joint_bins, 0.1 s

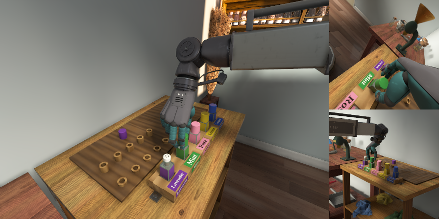R joints -3 83 133 28 -85 -94, 638 108 98, 1 -16 -99, -6 99 -16, 42, tips 15 19 122, 23 76 123, 6 76 123, -8 32 78, -18 32 70. Torso joints 684. Camera 498 428 367, 47 -75 -46, -85 -52 -2

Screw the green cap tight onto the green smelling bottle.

125 129 139 121 110 93 115 128 128 128 128 128 128 128 128 128 128 128 128 128 128 128 128
